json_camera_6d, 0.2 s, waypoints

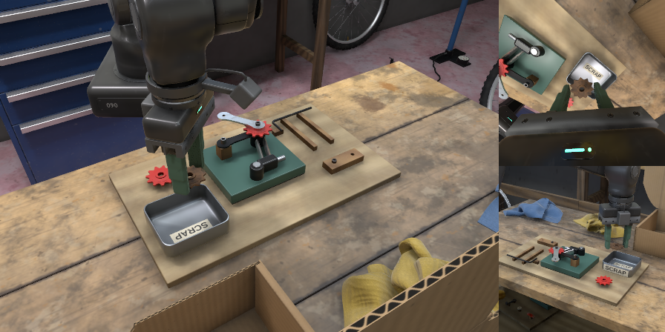R -83 8 596, 0 76 65, -27 63 -73, 46. Camera 491, 0 -76 -65
{"arm": {"position": [-0.083, 0.008, 0.596], "rotation": [0.962, 0.175, -0.209, -0.273, 0.630, -0.727], "gripper": 0.046}}

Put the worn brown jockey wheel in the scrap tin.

{"arm": {"position": [-0.089, 0.034, 0.592], "rotation": [0.958, 0.183, -0.220, -0.286, 0.627, -0.725], "gripper": 0.036}}
